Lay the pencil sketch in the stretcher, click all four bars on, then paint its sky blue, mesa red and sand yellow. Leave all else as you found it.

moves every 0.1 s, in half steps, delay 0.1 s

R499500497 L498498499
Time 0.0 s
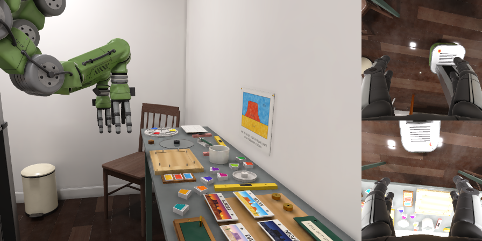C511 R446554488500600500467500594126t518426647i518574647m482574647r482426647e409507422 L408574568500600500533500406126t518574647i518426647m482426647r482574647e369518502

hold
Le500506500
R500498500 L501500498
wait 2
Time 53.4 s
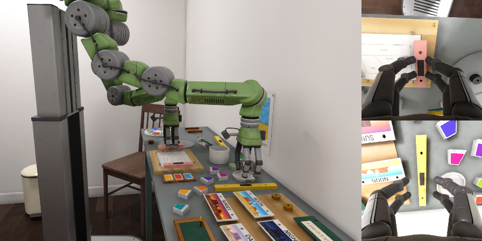C511 R555586464500600500490500600049t518467646i518532646m482533646r482467647e480514480 L488589549500600500480500598016t519513645i518481645m482483645r482515645e423539588

R497544501t500504500m500495500r500505500 L498506506500508500500
R499542502t500504500i500495500m500495500r500505500 L499510504
R499536502t500504500i500495500m500495500r500505500 L497514501
R497528501t500504500m500495500r500505500 L497518501
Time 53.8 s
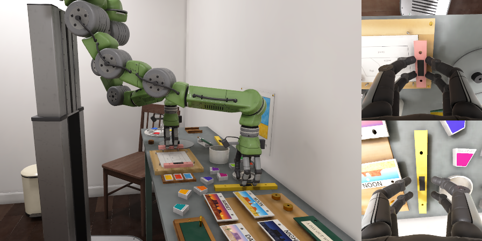C511 R555594464500600500490500600039t518472646i518527646m482527646r482473647e481515480 L488591550500600500484500599016t519513645i518481645m482483645r482515645e423539589

R496516500t500504500i500496500m500495500r500505500 L497520501
Rt500504500i500496500m500495500r500505500 L499524502
Rt500504500i500496500m500495500r500505500 L499524502
R499498502t500504500i500496500m500495500r500505500 L497530501
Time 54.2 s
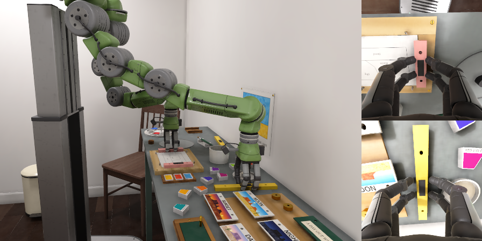C511 R555598464500600500490500600029t518477646i518522646m482522646r482479647e482515480 L488594549500600500484500599016t519514645i518481645m482483645r482515645e422540589

Rt500504500i500496500m500495500r500505500 L499530502t499457467i500556451m500556449r500446450
Rt500504500i500496500m500499500r500501500 L499526504
Rt500504500i500495500 L499518504
Rt500517493i500475488m500473487r500527487 L499510504
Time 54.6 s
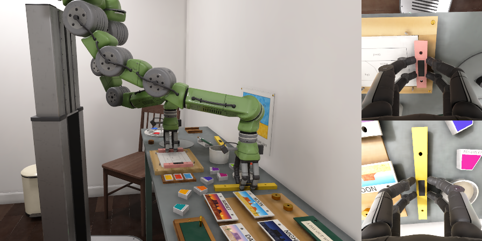C511 R555598464500600500490500600022t518481646i518519647m482519647r482481647e483515480 L488595549501600500484501599016t518514644i518482644m482484644r482516644e423540589

Rt500533480i500454468m500451466r500549466 L499502504
Rt500544467i500444446m500442445r500558445 L499498504
Rm500443446
Rt500541469i500445448r500556447 L499498502
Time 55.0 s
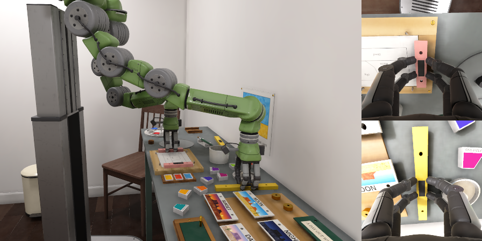C511 R555598464500600500490500600016t518484645i518517646m482517646r482484646e482515480 L488594549500600500484500599016t518514644i518482644m482483645r482516644e422540589

Rm500443447
Ri500444448r500555448
R497494501 Lt500465478i500547467m500547466r500454466
R497472503500498500500 Lt500487495i500519493m500519493r500481493
R491448507500494500500 Lt500501500i500500501m500500501r500500501
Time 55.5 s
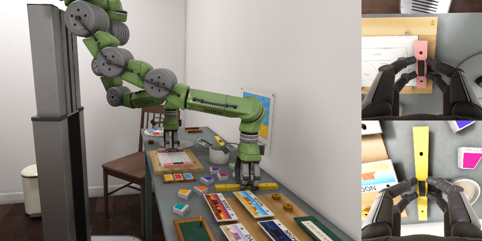C511 R555598464500600500490500600016t518485644i518517645m482517645r482484645e482515480 L488594549500600500484500599016t518514644i518482644m482483645r482516645e422540589

R476424519501480498500 Lt500501500i500499500m500499500r500501500
R455418535500466500500t500536472i500448450r500556447 L499496504t500501499m500499499
R434430550500454500500m500447449r500554448 L500478504t500501499i500499499m500499499r500501499
R420452560501448503500 L505454508500494500500t500502499i500499499m500499499e510494495
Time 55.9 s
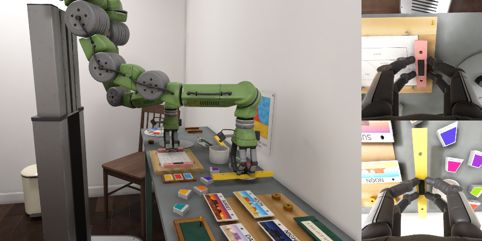C511 R551585467501600500477500597009t518489643i518514645m482514645r482486645e474518482 L488594549500600500484500599022t518517645i518479646m482480646r482518646e422540589

R412478565501448503500 L522436521500478500500t500503501m500498500r500503500
R409492566499450502500 L544434538500462500500t500504502i500498501m500497501r500504501
R407500568499450502500 L561456553500450500500t500504502m500497501r500505501
R407500568501450503500 L572478563500444500500t500504501i500498501m500497501r500504501
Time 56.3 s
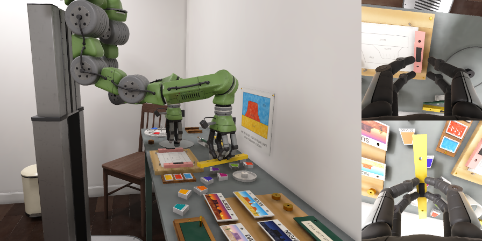C511 R533579480501600500444501583009t518489643i518514645m482514645r482486645e456522489 L493583554500600500470500595026t518520645i518478645m482479645r482520645e426537587

R408502568501450503500 L580492566500444500500i500499501
R408502568501450503500 L579498568503444499500i500499501
R407500568499450502500 L579500568503444499500i500499501
R407500568499452502500 L579500568501444498500
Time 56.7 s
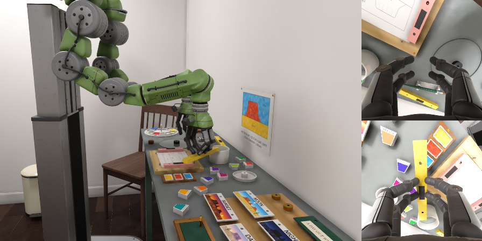C511 R515579494501600500419501559009t518489643i518514645m482514645r482486645e438525493 L509580567499600500435500576032t518524646i518476646m482476646r482524646e437534587

R407500568501450503500e419492500 L580498566501444498500
R407502568501450503500e424488493 L579498568501444498500e570486513
R407504566501450503500 L581498569501444498500
R410510563501450503500 L580502566503444499500
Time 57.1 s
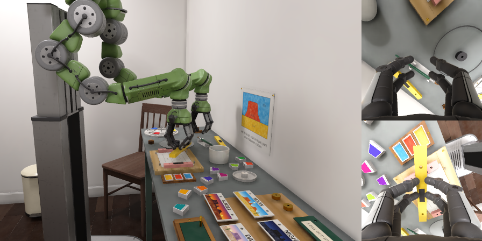C511 R496578508501600500404501527009t518489643i518514645m482514645r482486645e420523493 L526580581499600499411499545032t518524646i518476647m482476646r482524646e451530588

R421524556502452501500 L575506562503446497500
R433542548502456501500 L567514555501448496500
R451546533502464501500 L549524542501456496500
R469542520502472501500 L531530525501468498500
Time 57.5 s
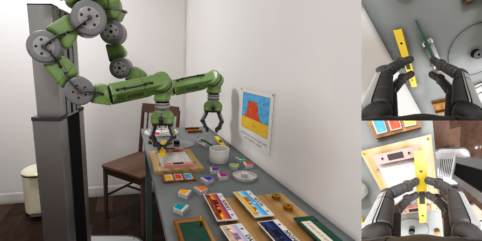C511 R480583519500600500400500493009t518489643i518514645m482514645r482486645e409524488 L541582594499600500400499507032t518524646i518476647m482476646r482524646e465525593

R483526511500484500500 L513524511501484498500
hold
hold
hold
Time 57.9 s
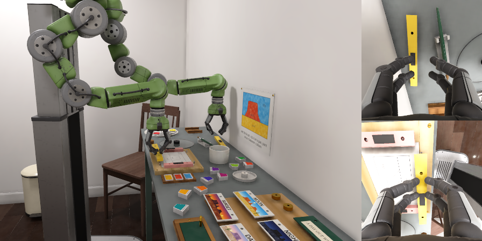C511 R476589522501600500402501480009t518489643i518514645m482514645r482486645e407525486 L546586598499600500400499492032t518524646i518476647m482476646r482524646e469524594

hold
hold
hold
hold
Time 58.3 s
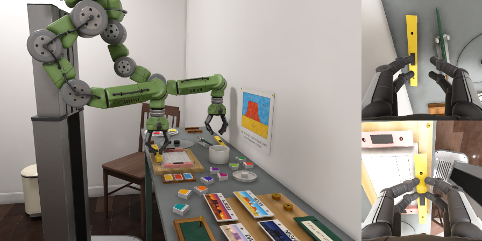C511 R476589522500600500402500481009t518489643i518514645m482514645r482486645e407525486 L546586598500600500400500493032t518524646i518476647m482476646r482524646e469524594

R498500499
L497498497
hold
hold
hold
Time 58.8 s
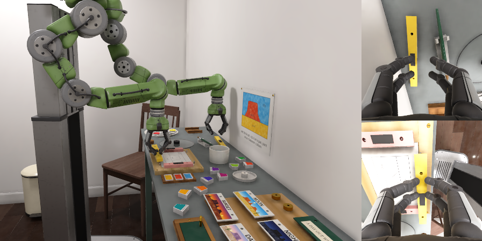C511 R476589522500600500402500480009t518489643i518514645m482514645r482486645e407525486 L546586597500600500400500493032t518524646i518476647m482476646r482524646e468524594

R500492496
R500486489502500501500
R501488481
R503494475
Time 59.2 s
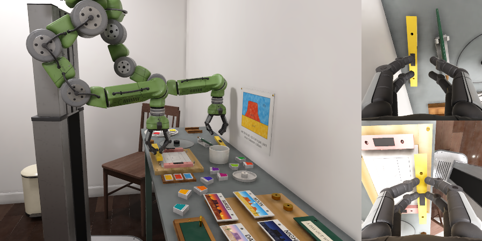C511 R476588521500600501402500481009t518489643i518514645m482514645r482486645e407525487 L546586597500600500400500493032t518524646i518476647m482476646r482524646e468524594

R503498474
R503498474502500501500
R503498474
R503498475
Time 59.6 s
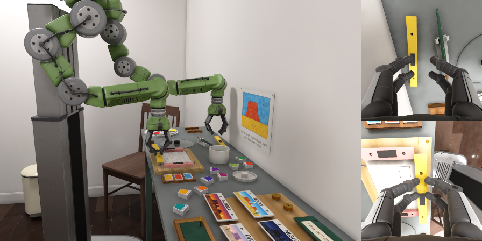C511 R477587515499600502402500481009t518489643i518514645m482514645r482486645e405524487 L546586597500600500400500493032t518524646i518476647m482476646r482524646e468524594

R500500483501500498500
hold
R496500499500500500500
hold
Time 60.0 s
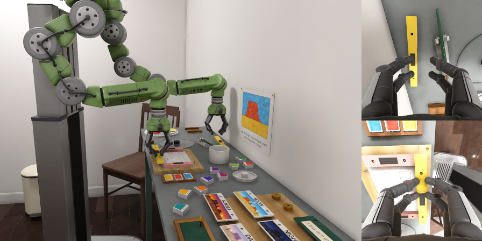C511 R477587512500600502402500481009t518489643i518514645m482514645r482486645e404524488 L546586597500600500400500493032t518524646i518476647m482476646r482524646e468524594

hold
R499504502 Lt500498501i500503500m500502501r500498501
R497508501 Lt500496501i500505500m500504501r500496501
R498512499e500516500 Li500505500e502498501
R498514499e502520501 Lt500495499i500507498m500507498r500493498e502496501
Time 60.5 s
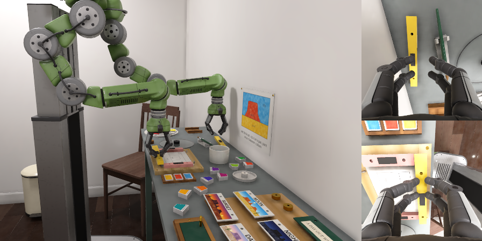C511 R477589513500600502402500480009t518489643i518514645m482514645r482486645e404524488 L546586597500600500400500493027t518521647i518479647m482478647r482522647e468524594

R498514499e502518501 Lt500481492i500527488m500527488r500473488e502496501
R497514501502500501500e502514501 Lt500494498i500507498m500508497r500492497e502494501
R498512499e502512501 Lt500503501i500495502m500496502r500504502e502494501
R498508499
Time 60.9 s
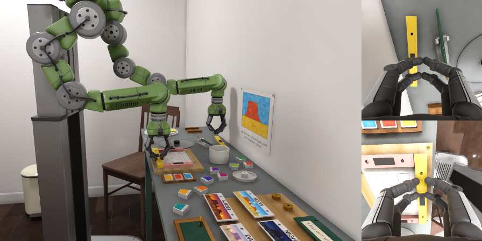C511 R478592513499600503402500481009t518489643i518513645m482514645r482486645e404528488 L546586597500600500400500493000t518510643i518494642m482492642r482507642e468523594

hold
Lt500502501
hold
hold
Rt501533476i500451457m500450455r500551454 L503516503
